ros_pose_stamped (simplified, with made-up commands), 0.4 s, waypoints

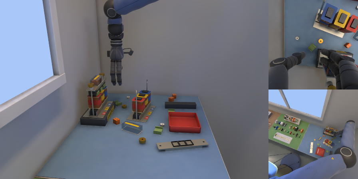R 879 -719 994, -1 3 -100, -14 99 4, 47, tips 0 -36 176, 15 34 178, -15 34 178. Base. Camera 562 317 1322, 20 -92 -34, -98 -21 -1
pose: {position: {x: 0.8790, y: -0.7187, z: 0.9941}, orientation: {x: 0.071, y: -0.997, z: -0.018, w: 0.006}}
gripper: {position: 0.0473}
thumb: {thumb_x: 0.0000, thumb_y: -0.0356, thumb_z: 0.1764}
index: {index_x: 0.0152, index_y: 0.0342, index_z: 0.1783}
middle: {middle_x: -0.0152, middle_y: 0.0343, middle_z: 0.1781}
base: {forward: 0.0000, left: 0.0000, turn_left: 0.000}

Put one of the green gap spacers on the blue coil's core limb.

pose: {position: {x: 0.8831, y: -0.7186, z: 0.9476}, orientation: {x: 0.288, y: -0.957, z: -0.008, w: 0.002}}
gripper: {position: 0.0469}
thumb: {thumb_x: 0.0000, thumb_y: -0.0352, thumb_z: 0.1764}
index: {index_x: 0.0152, index_y: 0.0343, index_z: 0.1782}
middle: {middle_x: -0.0152, middle_y: 0.0344, middle_z: 0.1780}
base: {forward: 0.0000, left: 0.0001, turn_left: 0.000}
